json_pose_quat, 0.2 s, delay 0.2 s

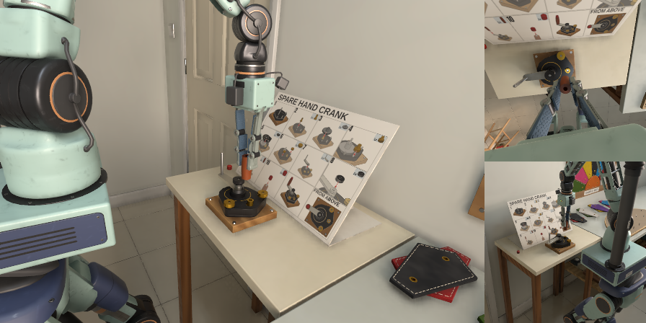R 400 10 164, 2 -3 -100, 23 -97 3, 23. Base. Camera 88 -520 416, 45 80 -39, 88 -47 5
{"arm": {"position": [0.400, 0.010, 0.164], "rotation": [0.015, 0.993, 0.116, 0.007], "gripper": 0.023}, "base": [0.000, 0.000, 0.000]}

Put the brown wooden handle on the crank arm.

{"arm": {"position": [0.397, 0.096, 0.201], "rotation": [0.015, 0.990, 0.138, 0.005], "gripper": 0.000}}
